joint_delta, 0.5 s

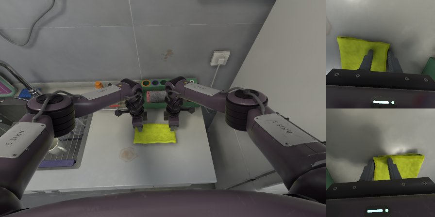R joints 63 4 -98 40 -67 -7 36, 518 -71 16, -9 0 -100, -100 -1 9, 32. L joints 65 10 -102 48 -63 -7 39, 526 100 17, -4 0 -100, 100 1 -4, 35. Torso joints 868. Base. Camera 129 -3 767, 56 -3 -83, -5 -100 0

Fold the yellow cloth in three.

R498526502553518469521498 L498524503544520471517497 B500500500
